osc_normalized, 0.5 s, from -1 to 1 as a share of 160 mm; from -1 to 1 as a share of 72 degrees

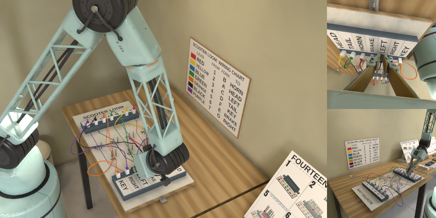R 247 -372 74, 40 51 -76, -79 61 0, 12. Camera -565 -784 1029, 75 30 -59, 39 -92 4

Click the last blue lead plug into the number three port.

[-0.010, -0.014, 0.020, 0.000, 0.000, 0.000, 0.73]
